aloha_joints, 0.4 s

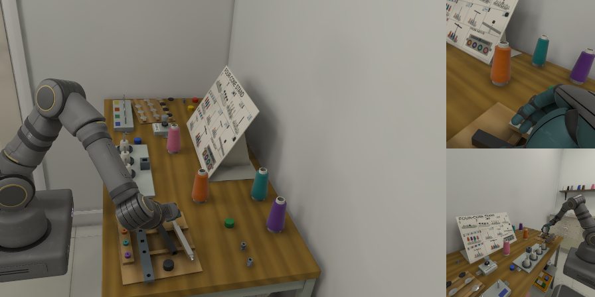R joints -13 27 -58 115 74 81 -82, 418 -81 70, -15 55 -82, 97 26 0, 28, tips 13 19 105, 18 60 105, 3 60 105. Torso joints 383. Base. Camera 314 -892 780, 26 82 -51, 97 -24 10
[-0.219, 0.474, -1.005, 2.003, 1.287, 1.410, -1.430, 0.34, 0.013, 0.019, 0.105, 0.018, 0.060, 0.105, 0.003, 0.060, 0.105, 0.383, 0.000, 0.000, 0.000]

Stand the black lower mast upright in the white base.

[-0.198, 0.504, -0.981, 2.009, 1.313, 1.406, -1.461, 0.35, 0.013, 0.019, 0.105, 0.018, 0.059, 0.106, 0.004, 0.059, 0.104, 0.383, 0.000, 0.000, 0.000]
